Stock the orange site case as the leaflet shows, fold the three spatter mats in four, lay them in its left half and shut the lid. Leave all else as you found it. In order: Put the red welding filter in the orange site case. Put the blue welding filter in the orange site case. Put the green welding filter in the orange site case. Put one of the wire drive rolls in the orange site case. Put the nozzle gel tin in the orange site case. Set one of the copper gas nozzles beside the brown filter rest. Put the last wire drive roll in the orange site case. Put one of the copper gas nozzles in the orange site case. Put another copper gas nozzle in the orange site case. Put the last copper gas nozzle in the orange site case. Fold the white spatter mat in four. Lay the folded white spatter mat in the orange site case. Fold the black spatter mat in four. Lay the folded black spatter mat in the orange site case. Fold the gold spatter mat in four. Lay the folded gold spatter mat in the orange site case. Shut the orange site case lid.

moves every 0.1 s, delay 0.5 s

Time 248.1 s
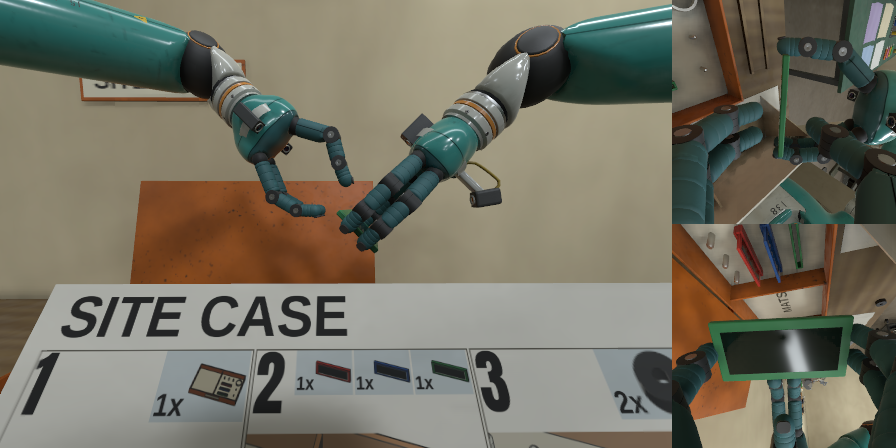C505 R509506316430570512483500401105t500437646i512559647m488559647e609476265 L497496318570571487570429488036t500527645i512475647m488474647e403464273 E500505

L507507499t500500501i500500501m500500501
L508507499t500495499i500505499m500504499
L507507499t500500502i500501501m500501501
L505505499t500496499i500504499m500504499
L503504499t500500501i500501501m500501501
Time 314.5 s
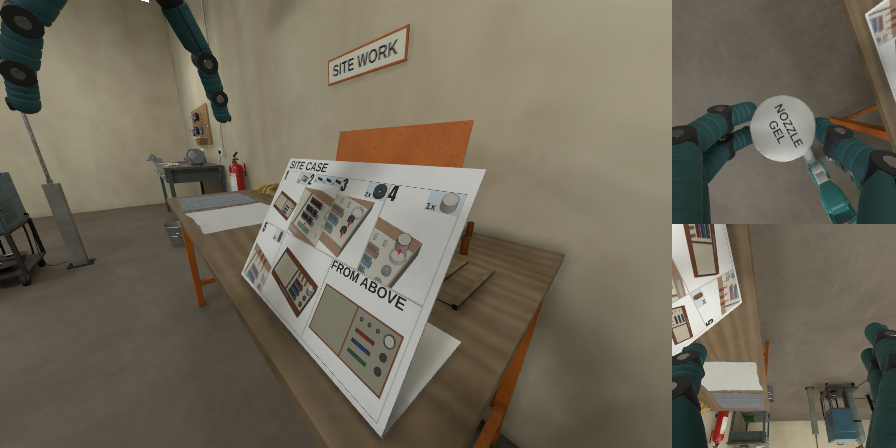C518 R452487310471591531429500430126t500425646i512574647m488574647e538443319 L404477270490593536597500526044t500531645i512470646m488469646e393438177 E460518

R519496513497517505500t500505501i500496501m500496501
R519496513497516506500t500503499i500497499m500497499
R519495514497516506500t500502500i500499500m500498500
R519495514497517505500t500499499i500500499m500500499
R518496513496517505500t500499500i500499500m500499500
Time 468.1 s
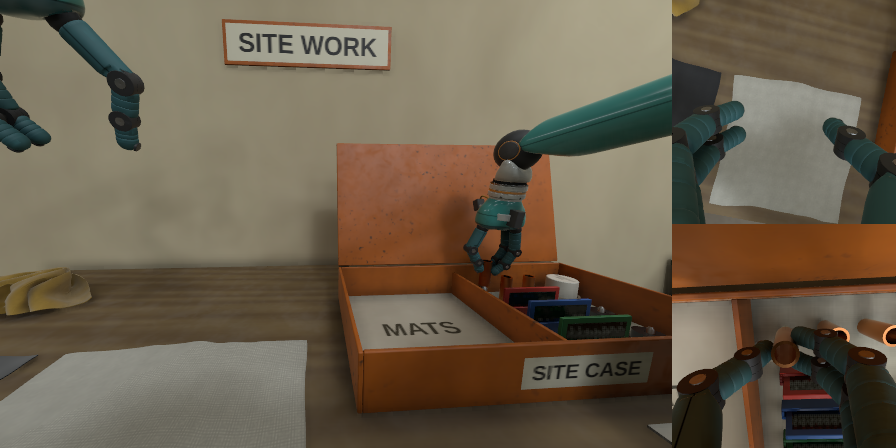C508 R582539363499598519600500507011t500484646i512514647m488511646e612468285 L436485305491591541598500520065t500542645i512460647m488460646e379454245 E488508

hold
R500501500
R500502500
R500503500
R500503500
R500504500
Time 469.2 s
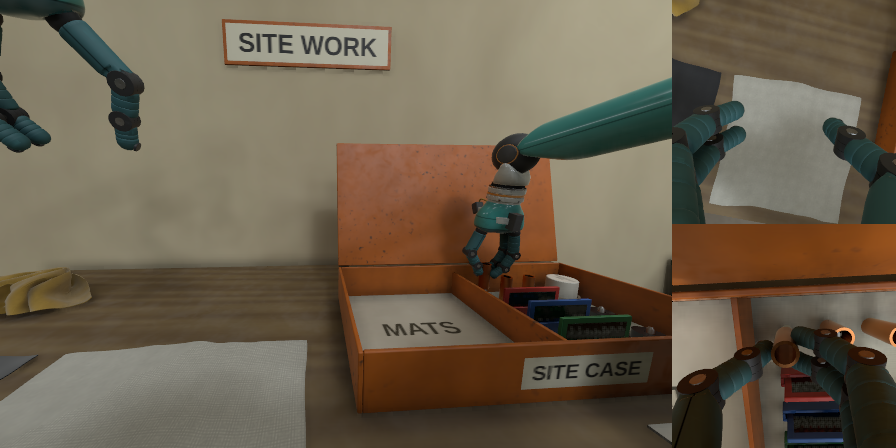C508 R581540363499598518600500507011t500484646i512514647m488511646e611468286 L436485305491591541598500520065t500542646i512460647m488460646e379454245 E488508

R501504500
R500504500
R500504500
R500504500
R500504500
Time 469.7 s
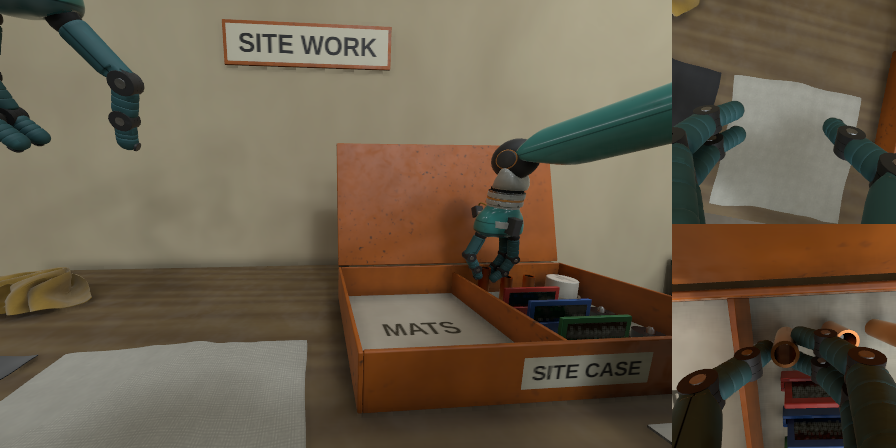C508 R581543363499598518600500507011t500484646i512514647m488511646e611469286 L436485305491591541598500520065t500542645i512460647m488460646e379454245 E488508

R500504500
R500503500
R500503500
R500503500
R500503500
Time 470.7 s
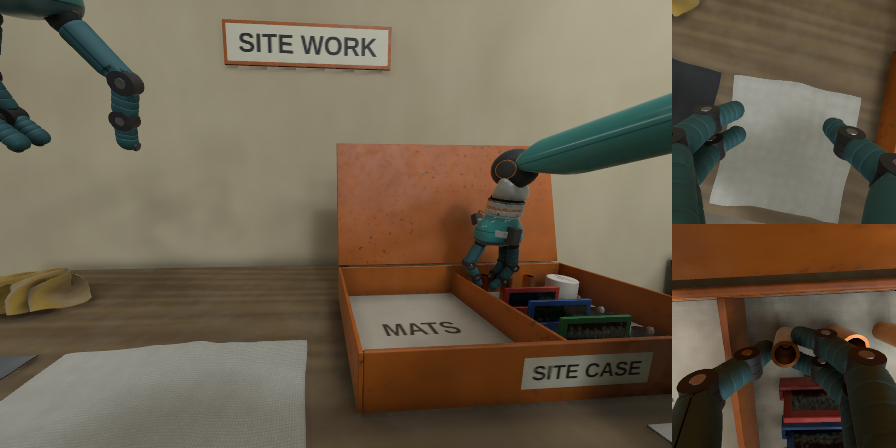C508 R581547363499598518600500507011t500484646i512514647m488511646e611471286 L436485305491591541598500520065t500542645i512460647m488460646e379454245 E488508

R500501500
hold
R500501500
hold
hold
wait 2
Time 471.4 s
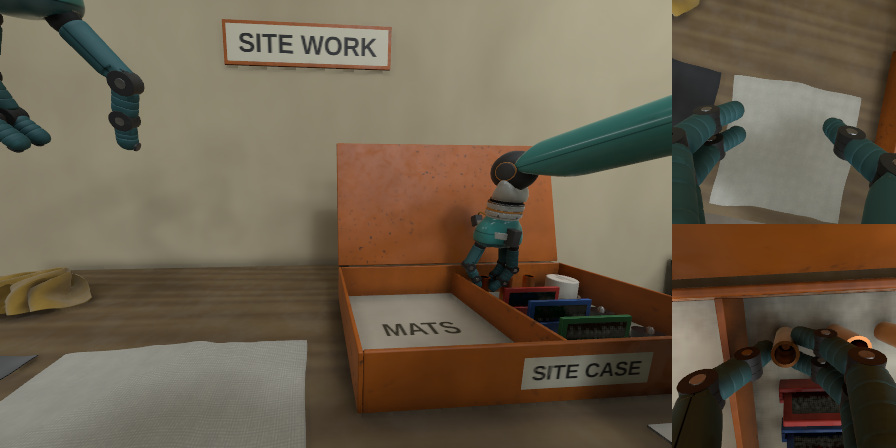C508 R581548363499598518600500507011t500484646i512514647m488511646e610472286 L436485305491591541598500520065t500542645i512460647m488460646e379454245 E488508

R500501500
hold
hold
Rt500505498i500494498m500498499
Rt500502500i500498500m500499500
Rt500499500i500501500m500501500
Rt500498500i500502500m500502500
Rt500497500i500503500m500504500
Rt500496500i500504500m500505500
Ri500505499m500505500
R500500500t500499499i500503499m500504500
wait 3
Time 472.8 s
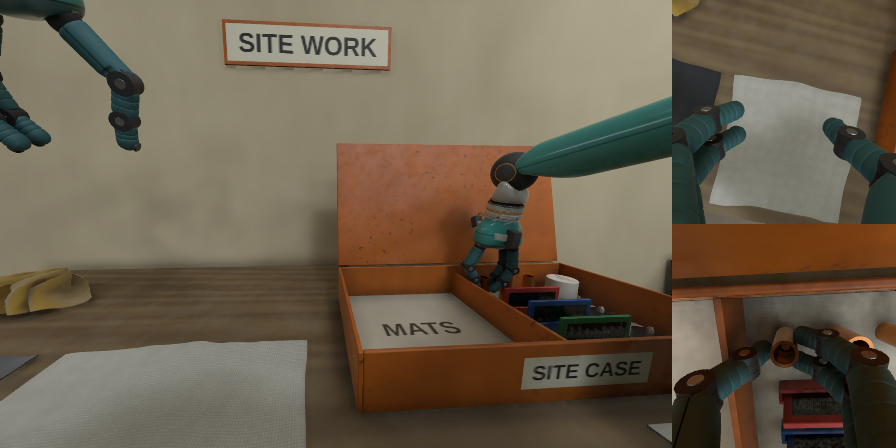C508 R581548363499598518600500507015t500482646i512516648m488513646e610472286 L436485305491591541598500520065t500542645i512460647m488460646e379454245 E488508

Ri500499500
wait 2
R500493500
R500485500i500501500
R500475500
R500470499
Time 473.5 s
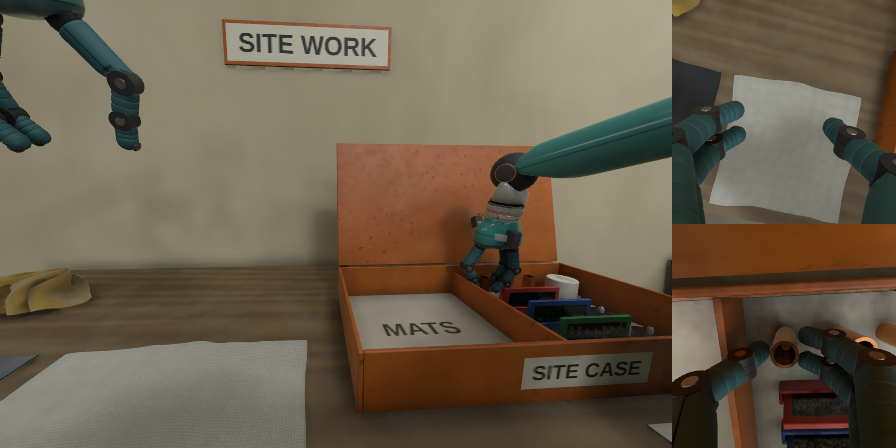C508 R581548363499598518600500507022t500480645i512520647m488519646e610472286 L436485305491591541598500520065t500542645i512460647m488460646e379454245 E488508

R498468494502500500500
R495470489503499500500t500499500m500501500e511482488
R494470486504498500500e512481486
R494471485505498501500i500501500
R494472484505498501500
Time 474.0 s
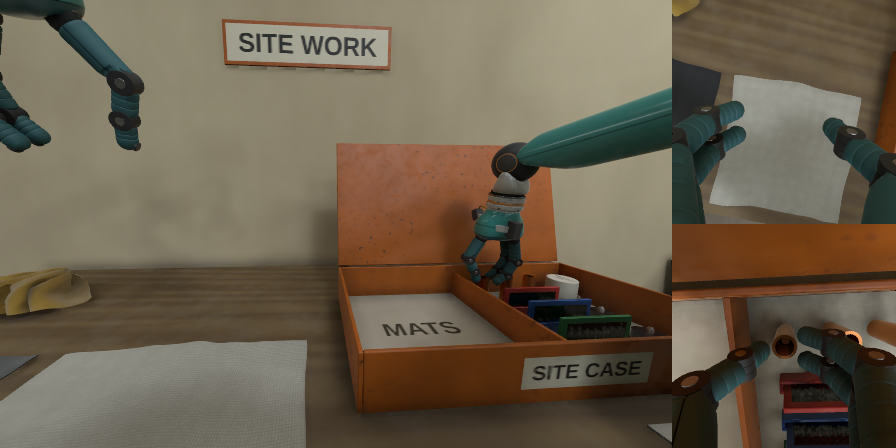C508 R581542363499598518600500507022t500480645i512519647m488519646e611470286 L436485305491591541598500520065t500542645i512460647m488460646e379454245 E488508

R493473484505498501500t500499500m500501500
R493472484505498501500
R493472484505498501500i500501500
R494475486504498500500
R495479488503499500500
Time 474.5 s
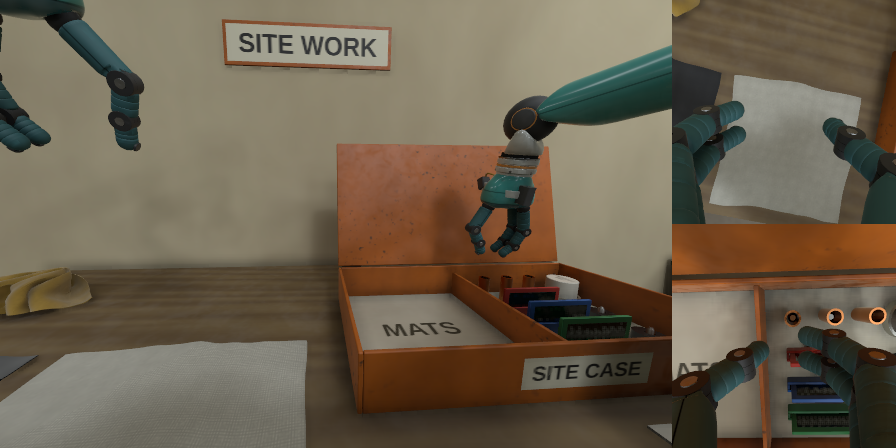C508 R579526358498597525600500509023t500479645i512520647m488520646e617461279 L436485305491591541598500520065t500542645i512460647m488460646e379454245 E488508

R497485491503499501500
R497489494
R498494497
R499498499500500500500
hold
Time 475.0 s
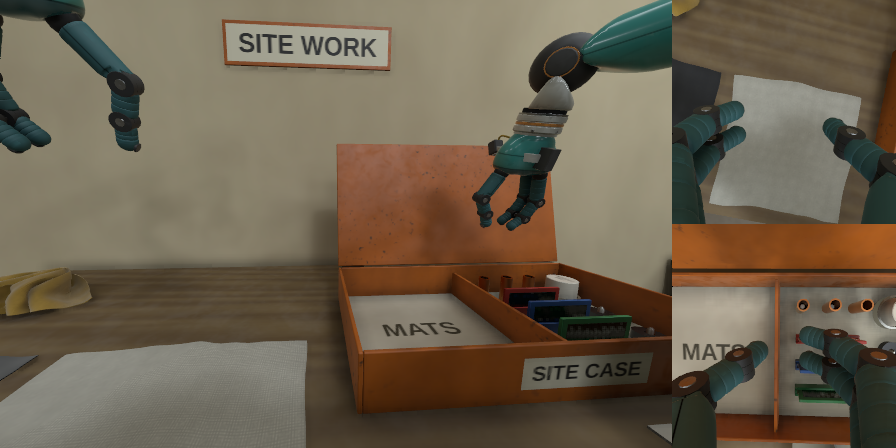C508 R575511349496594534599500513025t500478645i512521647m488520646e623455271 L436485305491591541598500520065t500542645i512460647m488460646e379454245 E488508

hold
hold
B499503499
B497507498
B494513496
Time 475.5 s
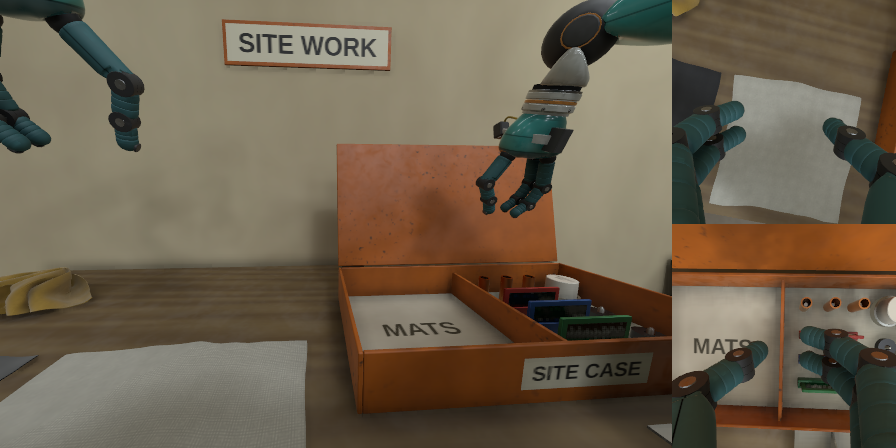C508 R574505346495593537599500513025t500478645i512521647m488520646e624453268 L436485305491591541598500520065t500542645i512460647m488460646e379454245 E488508

B491518494
R499499499 B489522492
B488526491
B487530490
B485533489
B484534488
B483536488
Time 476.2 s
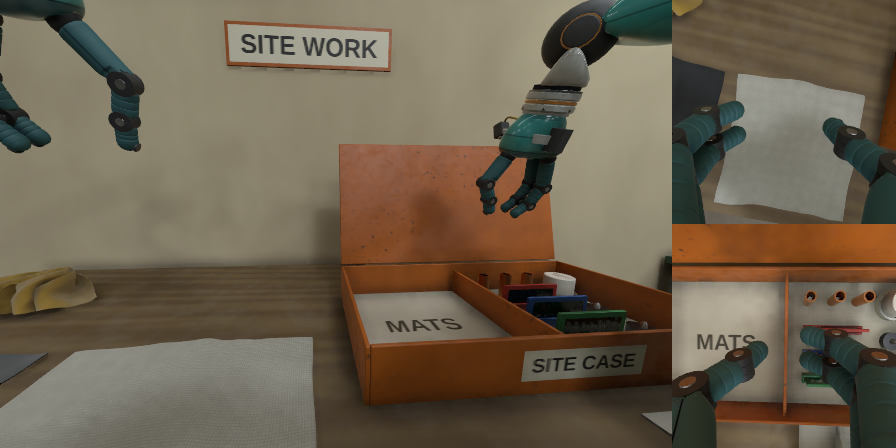C508 R574506347495593537599500513025t500478645i512521647m488520646e623453266 L436485305491591541598500520065t500542646i512460647m488460646e378454244 E488508

B483537487
B483537487
B483536488
B484534489
B485532489
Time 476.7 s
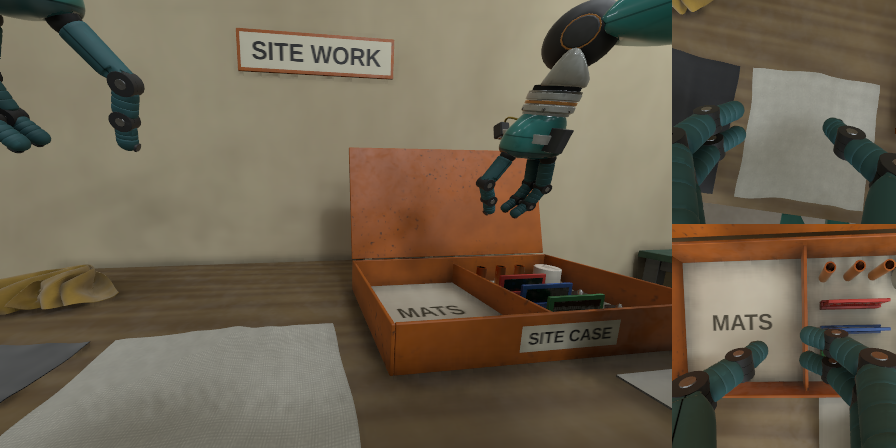C508 R574506347495593537599500513025t500478645i512521647m488520646e623453266 L436485305491591541598500520065t500542645i512460647m488460646e377454244 E488508

B487529490
B488526491
B490522492
B492518494
B494512496
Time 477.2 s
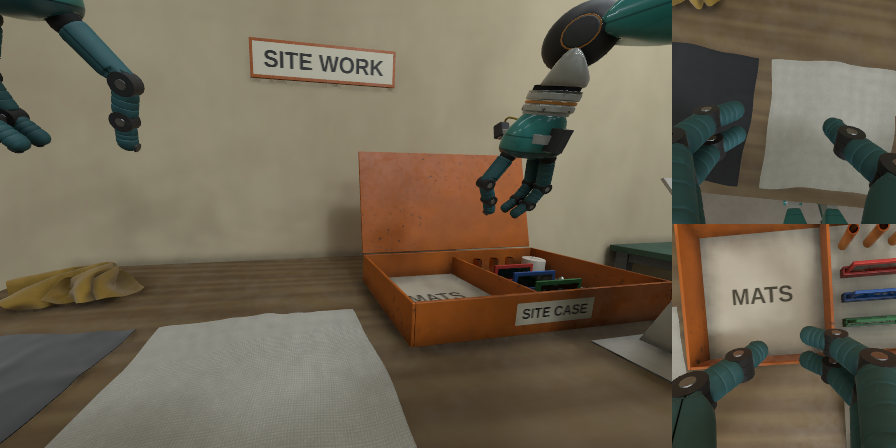C508 R574506347495593537599500513025t500478645i512521647m488520646e624453268 L436485305491591541598500520065t500542646i512460647m488460646e379454245 E488508

B496507497
hold
hold
hold
hold
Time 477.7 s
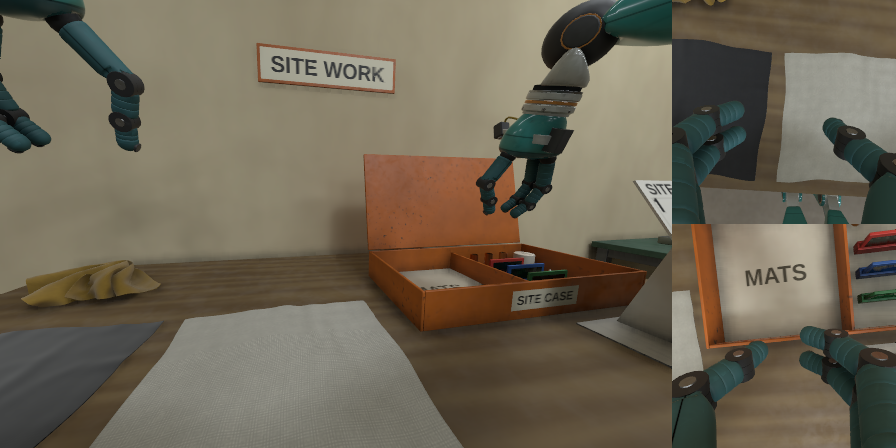C508 R574505347495593537599500513025t500478645i512521647m488520646e624453268 L436485305492591541598500520065t500542645i512460647m488460646e379454245 E488508

hold
hold
hold
hold
E507512
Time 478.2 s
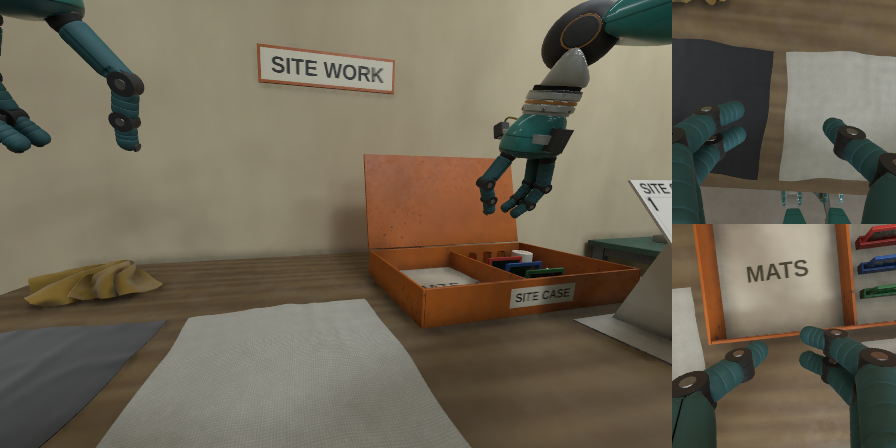C508 R574506347495593537599500513025t500478645i512521647m488520646e624453268 L436485305491591541598500520065t500542645i512460647m488460646e379454244 E488508

E522536
E538563
E545575
E539565
hold
hold
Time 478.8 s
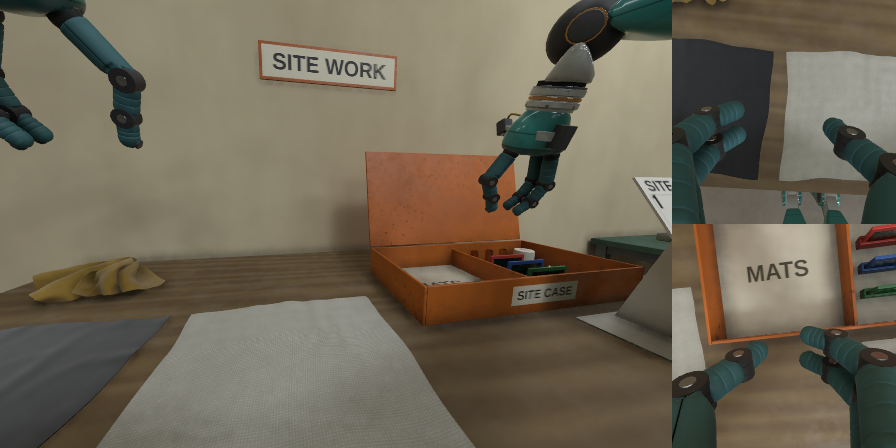C510 R576505345495593537599500512025t500478645i512521647m488520646e625452266 L437485306492591541598500519065t500542645i512460647m488460646e379454246 E489509

hold
hold
hold
hold
hold
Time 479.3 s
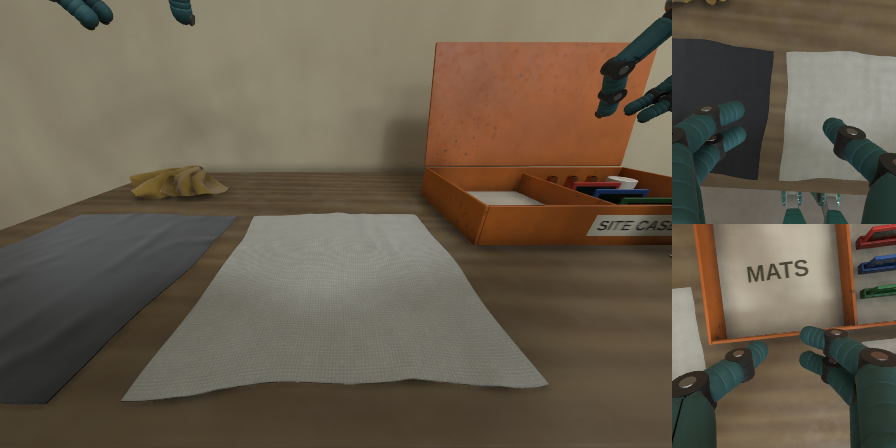C528 R597497330502593537600500493025t500478645i512521647m488520646e631444243 L454476316500591542600500500065t500542645i512460647m488460646e386445269 E500527

R494501502499497499500t500499500m500501500 L501503503499503501500
R488502504499493498500t500498500i500501500m500502500 L502507506498507502500t500499500i500501500m500501500
R481503506498489497500 L503512510497510503500
R476504507497486497500t500498500i500502500m500502500 L504514513497513504500
R473505508497484497500 L504515514497515504500t500496500i500503500m500503500
R473505508497484496500i500502500m500502500 L504515514496515504500t500498500m500502500
R473504508497485496500t500499500 L505515514496515504500t500495500i500504500m500504500
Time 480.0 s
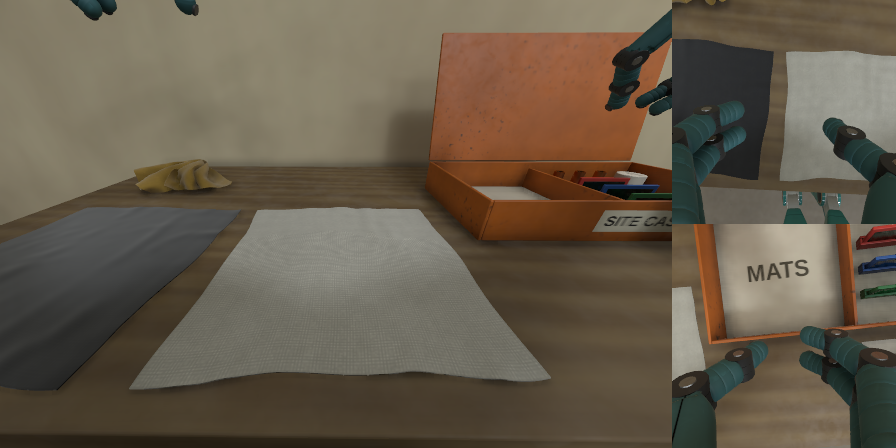C528 R597496329503593537600500494026t500478645i512521647m488521646e631444243 L455476317500591542600501498065t500542645i512460647m488460646e386445270 E500528

R473504508497485496500t500498500i500502500m500502500 L505515514497515504500t500499500i500502500m500502500
R472505508497484496500 L504515514497515504500t500496500i500503500m500503500
R473505508497484496500t500498500i500502500m500502500 L504515514496514504500t500499500i500501500m500501500
R473505508497485496500e482501522 L505515514496514504500
R473505509497485496500t500499500i500502500m500502500e480500522 L505515514497515504500t500499500
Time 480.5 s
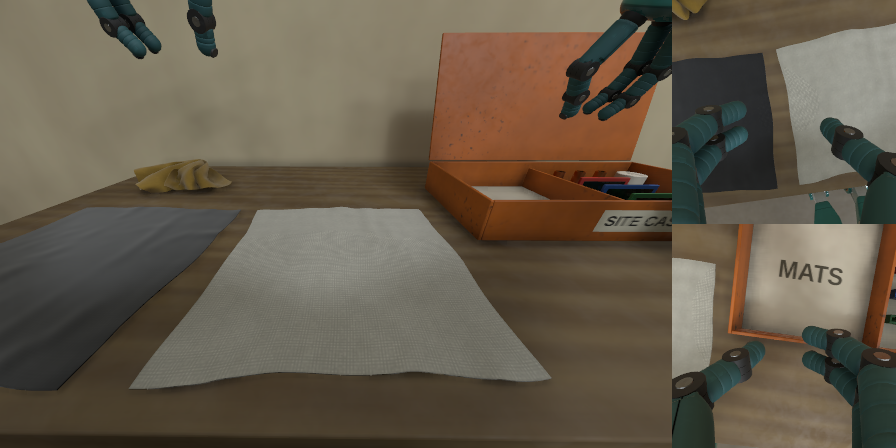C528 R586499333499595533598495517030t500476645i512523647m488523646e626446253 L457483323503593536597506476061t500539646i512461647m488461646e389449274 E500528

R473505508496484496500t500499500 L504515514497515504500i500501500m500501500
R473504508497484497500t500498500i500502500m500502500 L504515514497515504500m500500501
R473506508497485497500m500501500 L505516514496514504500t500496500i500503500m500503500
R473505508497485496500t500498500m500502500 L505515514496514504500t500498500
R473505508497484496500i500501500m500501500 L504516514497515504500t500495499i500504499m500504499
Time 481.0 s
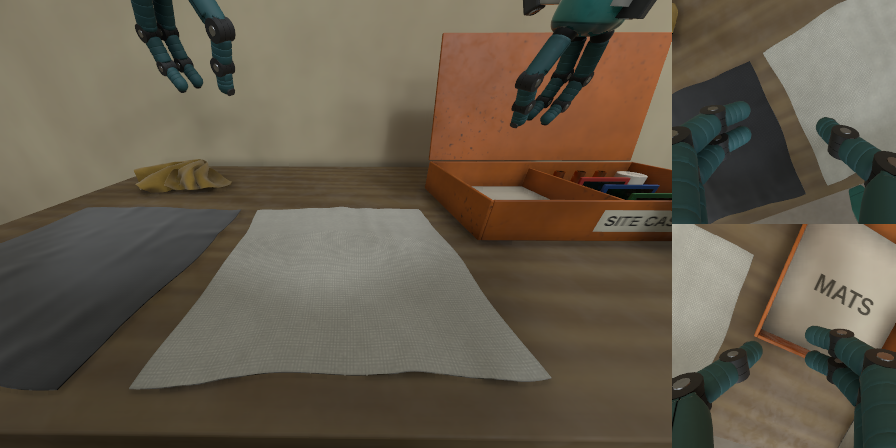C528 R570501338498597526587489548035t500473645i512526647m488526646e617448265 L459492331504596527584511448054t500536646i512464647m488464646e394454278 E500528

R474506508497484496500t500499500i500501500m500501500 L504517513497515504500t500499500i500502500m500502500
R477510509497485497500m500501500 L504519513497515504500
R481514510497485498500t500499500i500501500 L503521513497515503500
R485520510497484498500 L502524513497515502500t500501500
R489524510497484498500i500501500m500501500 L502526513496515501500i500501500m500501500
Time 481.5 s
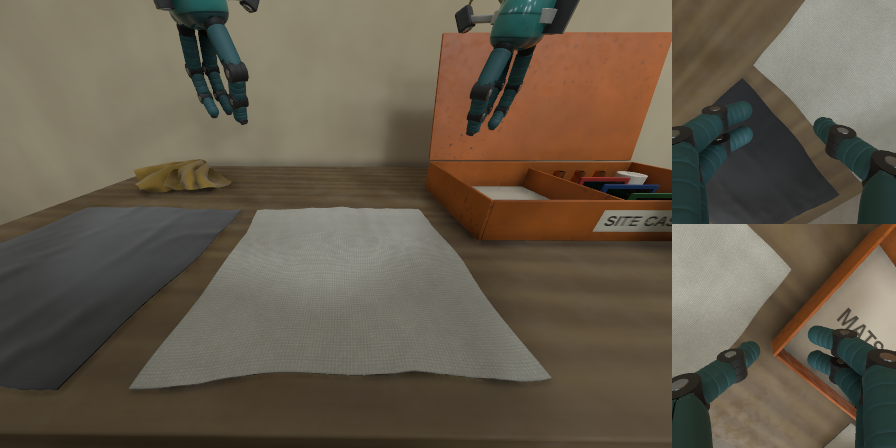C528 R555504342498598519569488572039t500471645i512528647m488528646e605451276 L462500339503598518566512426050t500533646i512466647m488466647e401457283 E500528

R492528511496485499500e481512509 L501528513496515501500
R493529512496485499500 L501529513497515501500
R493529512497484499500 L501529512497515501500
R493530511497484499500t500499500i500501500m500501500 L501529512497515501500t500499500
R494526509497486499500 L501525511497514501500
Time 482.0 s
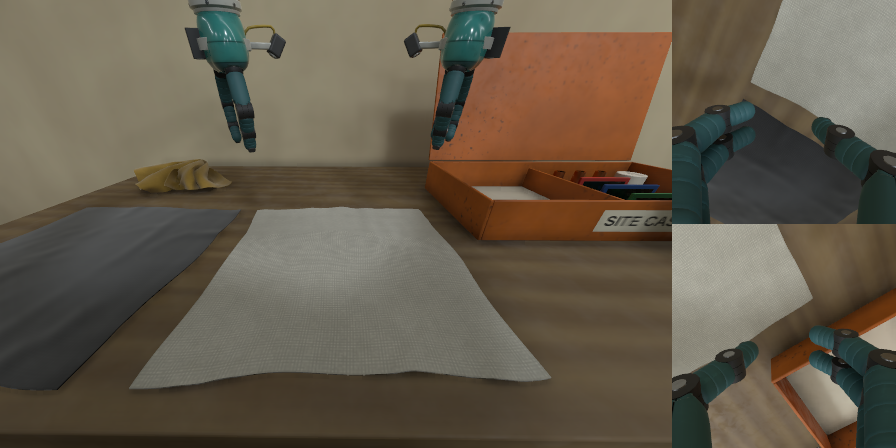C528 R543511347499599512544490589042t500470645i512529647m488529646e593455285 L464511346501599511541510409047t500532646i512468647m488468647e409462287 E500528

R495522508497489499500 L501521509498511501500
R497517506498491499500 L500516507499508501500
R497512504499494500500 L500512505499506500500
R498505502500497500500
R500501501 L501502500500501500500
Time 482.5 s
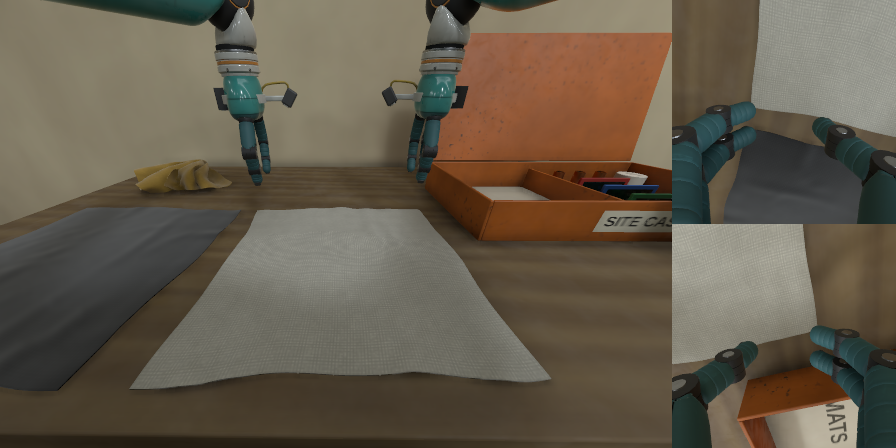C528 R539527353499600504516497599043t500469645i512530647m488530646e581463289 L464527352501600503514503401047t500533645i512469647m488469647e418469290 E500528

L500500500
R500500500
R500501500
R500503500 L500503500
R501506500 L500506499
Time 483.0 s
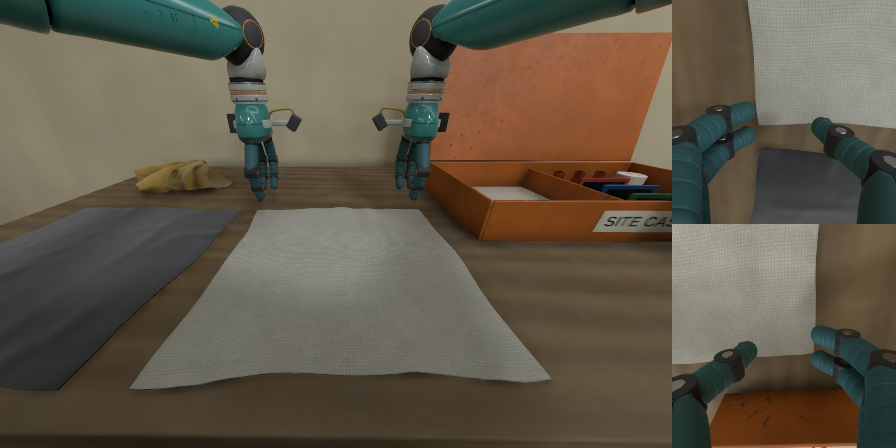C528 R538535356500600500501500600044t500469645i512530647m488530646e573468291 L465535355500600500499500400046t500532645i512469647m488469647e425472291 E500528

R501510500 L500510498
R501513500 L500512497
R501514499 L501514497
R502513499 L501514497
R502512499 L501512498
R501511499 L500510498
